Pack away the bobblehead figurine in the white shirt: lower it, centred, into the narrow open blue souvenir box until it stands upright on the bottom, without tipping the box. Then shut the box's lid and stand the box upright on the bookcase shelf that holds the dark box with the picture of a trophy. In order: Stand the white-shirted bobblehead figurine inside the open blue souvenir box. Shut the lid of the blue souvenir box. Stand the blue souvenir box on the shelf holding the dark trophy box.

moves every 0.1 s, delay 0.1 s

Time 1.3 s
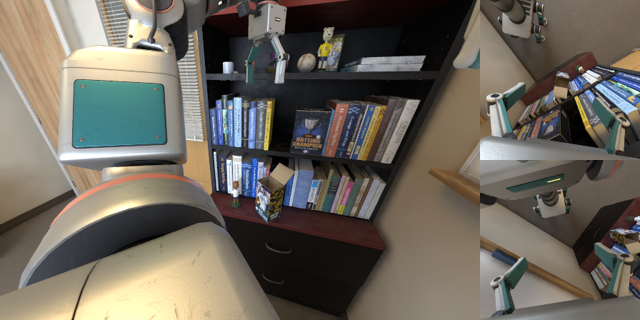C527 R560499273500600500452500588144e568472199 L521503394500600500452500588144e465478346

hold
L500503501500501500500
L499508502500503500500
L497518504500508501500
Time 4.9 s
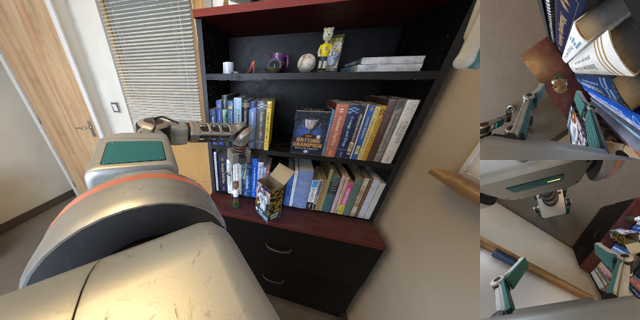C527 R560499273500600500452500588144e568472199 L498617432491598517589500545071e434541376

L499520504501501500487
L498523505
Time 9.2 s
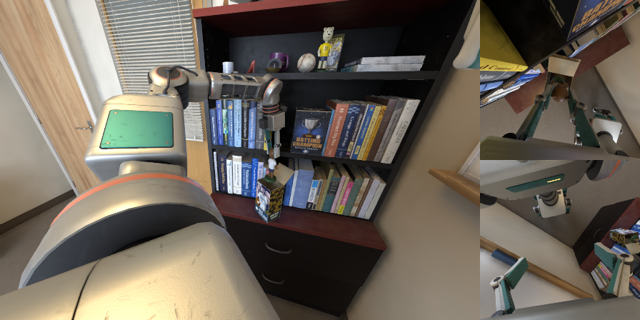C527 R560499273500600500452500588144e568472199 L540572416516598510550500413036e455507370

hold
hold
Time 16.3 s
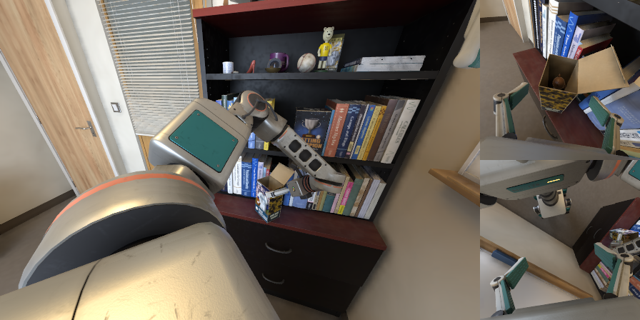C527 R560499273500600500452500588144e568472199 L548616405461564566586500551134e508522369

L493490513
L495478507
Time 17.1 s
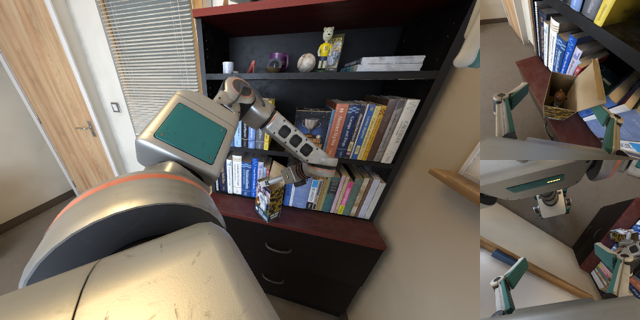C527 R560499273499600500452500588144e568472199 L541603407462565566586500550134e498514370

L470486494
L468493494
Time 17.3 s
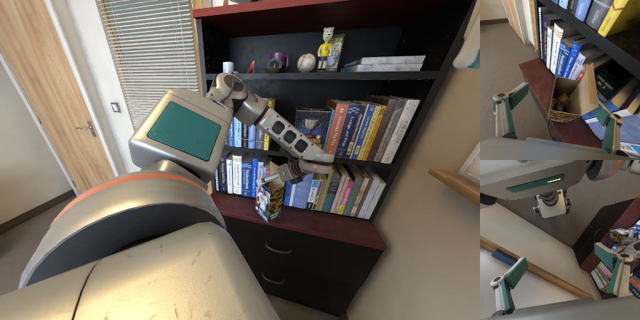C527 R560499273500600500452500588144e568472199 L537600406462565566586500550134e493511370

L468501494
L469508495
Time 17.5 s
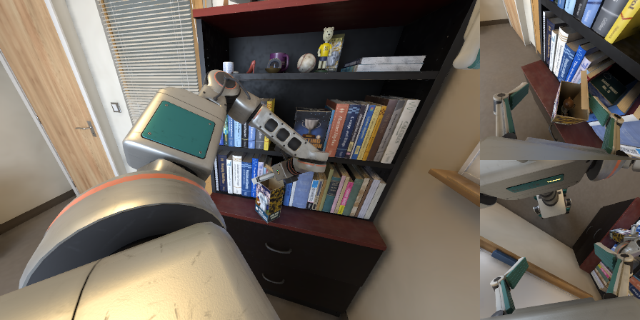C527 R560499273500600500452500588144e568472199 L532599405462565566586500550134e488510371

L472514496
L476519496
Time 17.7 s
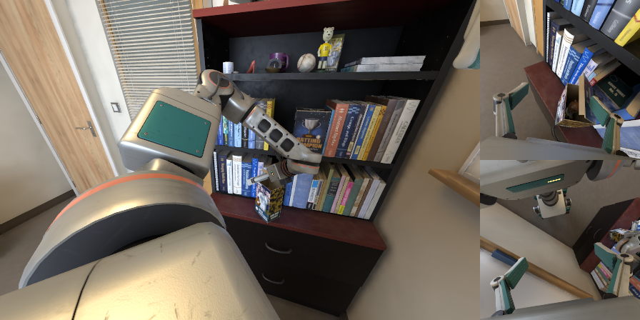C527 R560499273499600500452500588144e568472199 L526600404462565566586500550134e484509372

L483520497
L488520498
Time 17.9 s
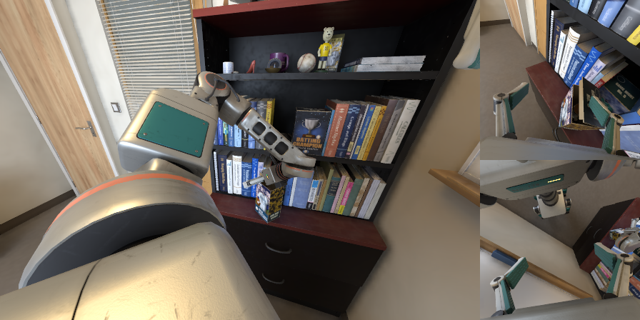C527 R560499273499600500452500588144e568472199 L522603404462565566586500550134e481510373

L494516499
L496513500
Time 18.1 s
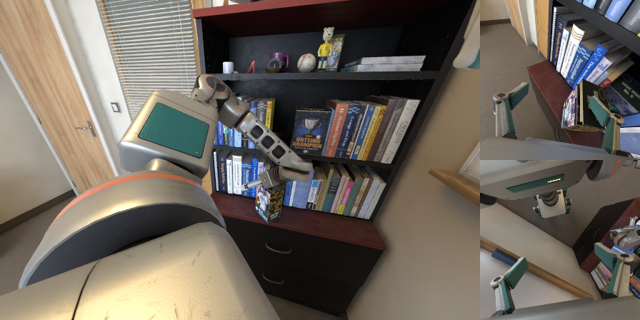C527 R560499273500600500452500588144e568472199 L521607403462565566586500550134e480512374

L499509500
L500506500
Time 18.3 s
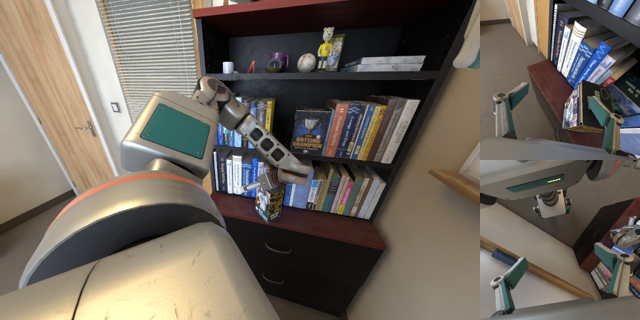C527 R560499273500600500452500588144e568472199 L520609403461565566586500550134e481513374

hold
L500501500
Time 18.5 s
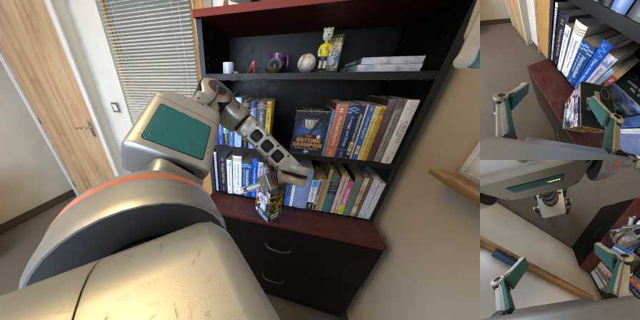C527 R560499273500600500452500588144e568472199 L520610403461565566586500551134e481514374

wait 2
L502498500
L506496500
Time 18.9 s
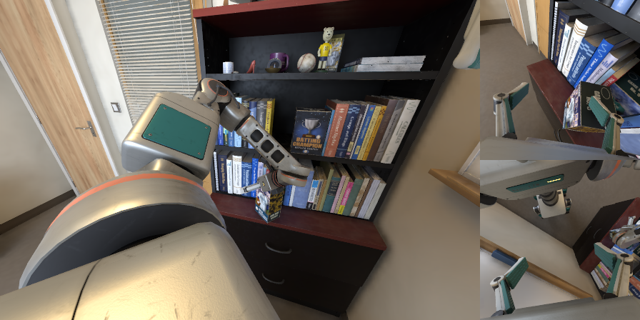C527 R560499273500600500452500588144e568472199 L520610403461565566586500551134e481514374

L514493502
L522491504
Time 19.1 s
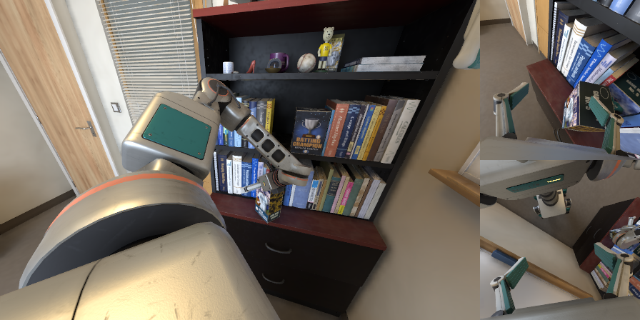C527 R560499273500600500452500588144e568472199 L521609403461565566586500551134e482514374

L532492508
L540494511
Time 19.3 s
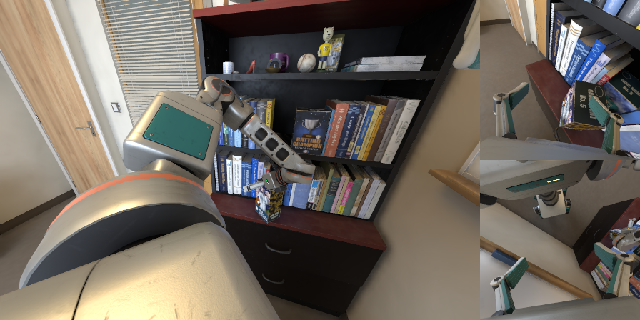C527 R560499273500600500452500588144e568472199 L525607404461565566586500551134e484513374

L544499512
L544504512e535512495
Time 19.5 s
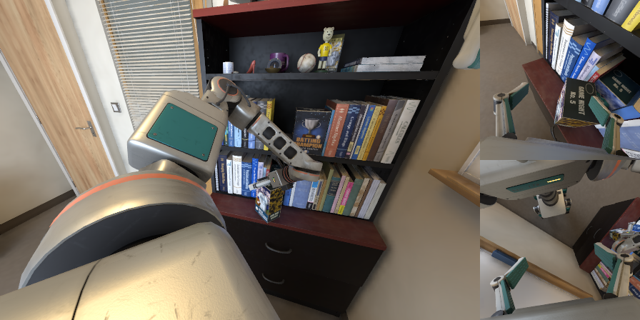C527 R560499273500600500452500588144e568472199 L532607406461565565586500551134e489513372

L536513509e531517497
L527522506501501499494e525521500
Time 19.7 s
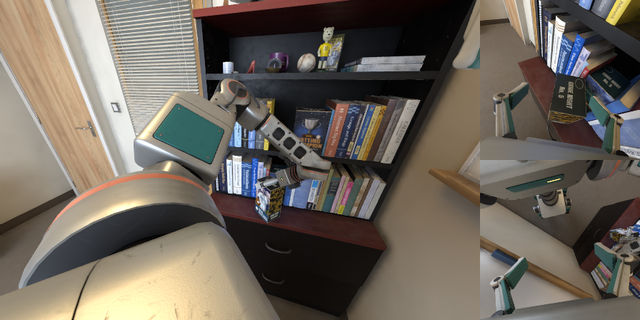C527 R560499273500600500452500588144e568472199 L539607408461565565586501551134e495515371

L517532502
L510537499501501499485
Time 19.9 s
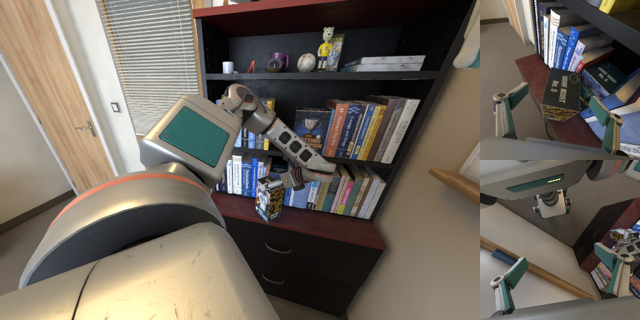C527 R560499273500600500452500588144e568472199 L543611409461565566586500551130e500518371

L505538497
L502535496500500500491
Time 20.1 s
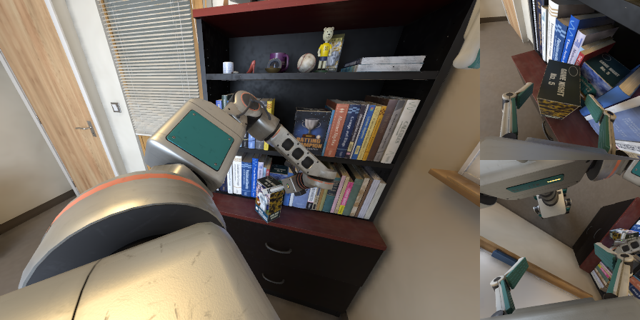C527 R560499273500600500452500588144e568472199 L545617409461564566586500551119e503522371

L501527497
L501518498
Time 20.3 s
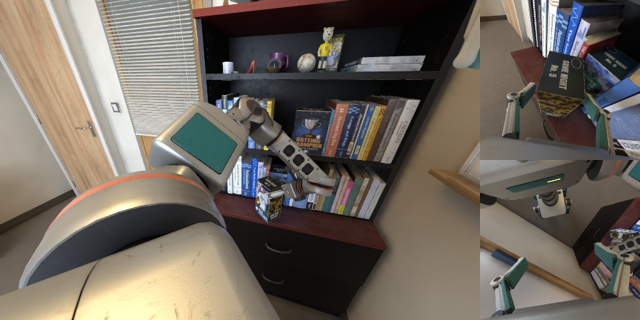C527 R560499273500600500452500588144e568472199 L545623408461564566586500551110e506526371

L500509499
L500504500
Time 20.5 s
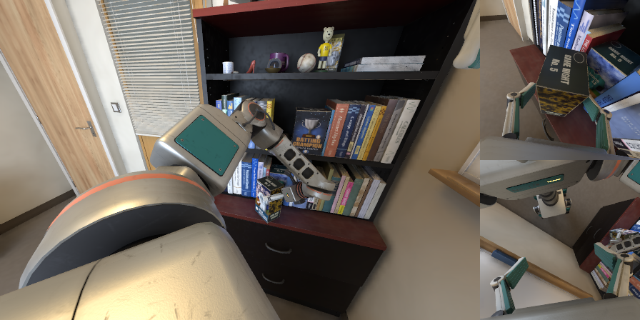C527 R560499273500600500452500588144e568472199 L545626408461564566586500551110e507528371

hold
L500501500500500500470
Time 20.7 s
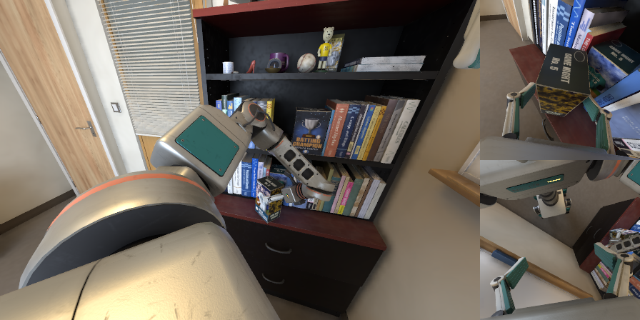C527 R560499273500600500452500588144e568472199 L545627408461564566586500551110e508529371

hold
hold
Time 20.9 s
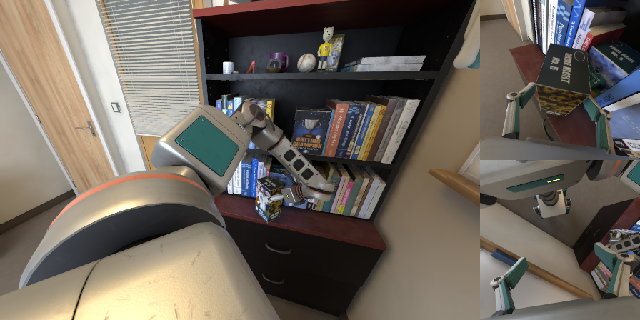C527 R560499273500600500452500588144e568472199 L545627408461564566586500551106e508529372

hold
hold
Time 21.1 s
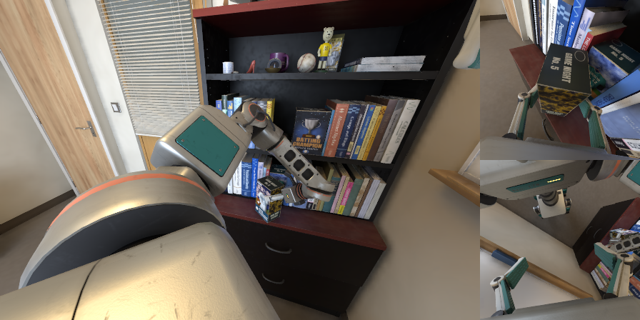C527 R560499273500600500452500588144e568472199 L545627408461564566586500551084e508529371

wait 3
L500498500
L499495499
L498489495
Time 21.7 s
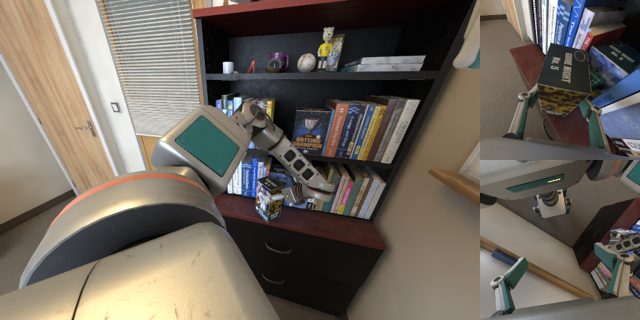C527 R560499273500600500452500588144e568472199 L545627408461564566586500551083e508529371

L497482490500501500500
L496472486500502500500
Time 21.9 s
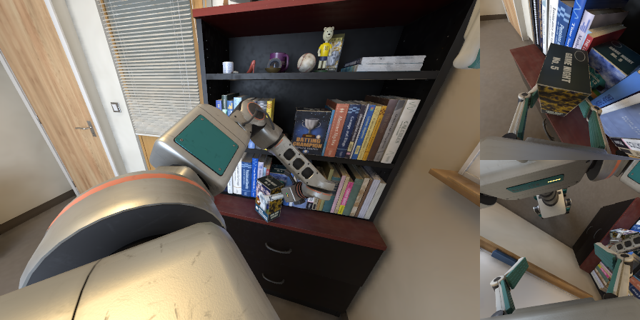C527 R560499273500600500452500588144e568472199 L545625407461564566586500551083e507528371

L495462483501503500500e485473497
L495452484501506500500
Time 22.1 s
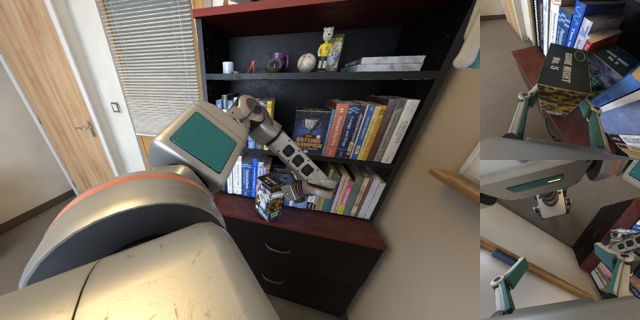C527 R560499273500600500452500588144e568472199 L544620404462565566587500549083e505525371

L496446485501510500500
L496441490500514501500
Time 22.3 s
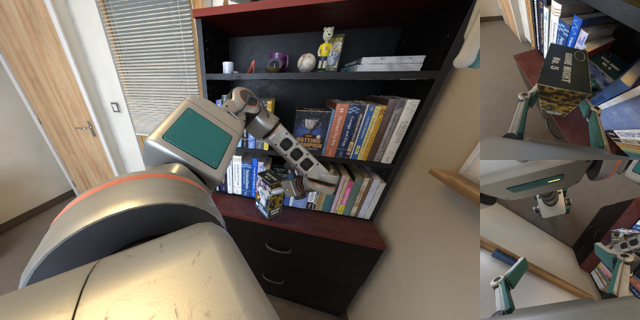C527 R560499273499600500452500588144e568472199 L543612402465564568589499546083e502520371

L496438494500518501500
L497436499500520501500
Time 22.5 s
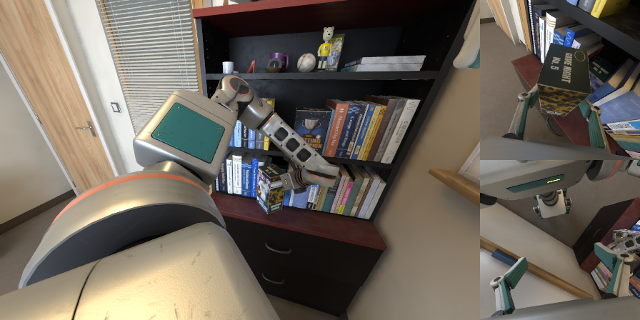C527 R560499273499600500452500588144e568472199 L543603400471565571592499538083e497513370

L498435501501521500500
L499435502501522500500
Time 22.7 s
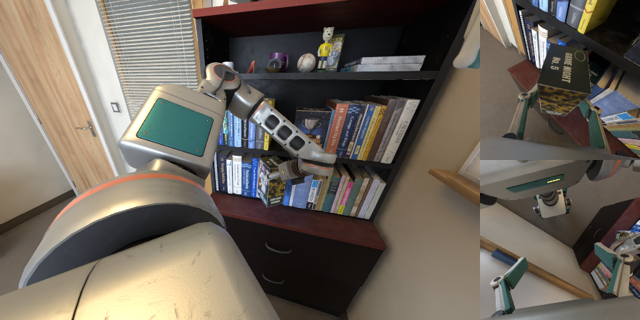C527 R560499273499600500452500588144e568472199 L542592400480565573596500527083e488506368

L499435501501522500500e438479491
L499435501501522501500e437486492
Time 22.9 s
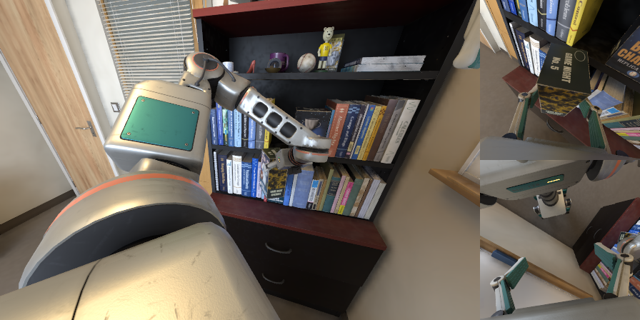C527 R560499273499600500452500588144e568472199 L542581400490565576599499514083e479500367

L499435502501522501500
L500436504501521500500
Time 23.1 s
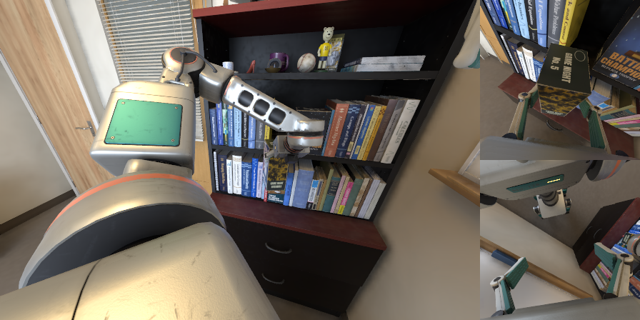C527 R560499273499600500452500588144e568472199 L542571400499565576600500501083e468498366

L501438505501520500500
L501442509501517500500
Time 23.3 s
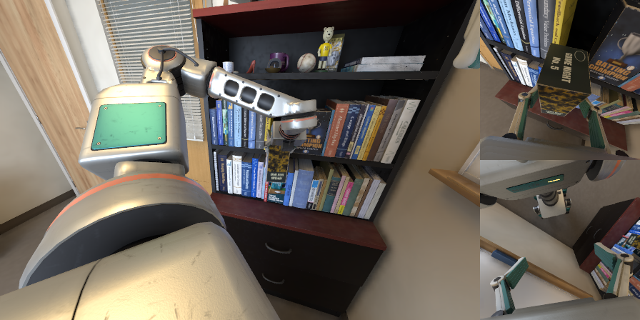C527 R560499273499600500452500588144e568472199 L542560401509565576599500489083e457497364

L502448512501514500500
L504457515501509500500
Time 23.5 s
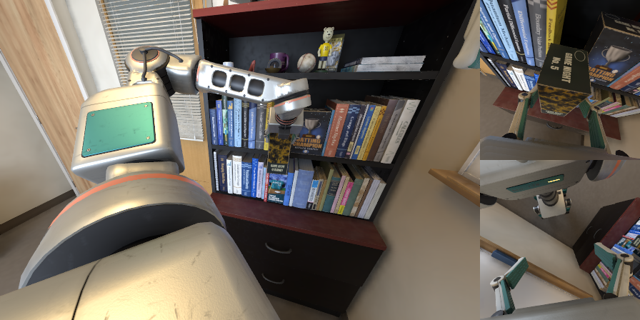C527 R560499273499600500452500588144e568472199 L542550403516565574598500479083e450498363

L505467515501506500500
L504477513
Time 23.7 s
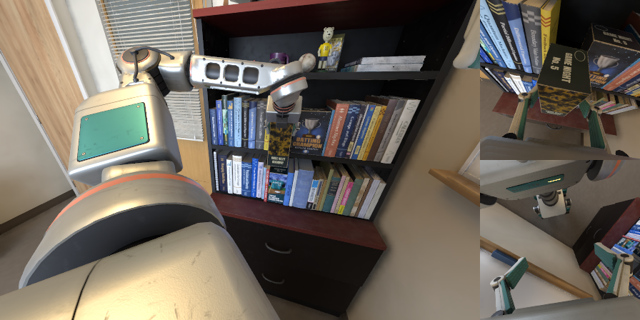C527 R560499273500600500452500588144e568472199 L543543405520565573596500474083e446498362

L503486510
L501492506
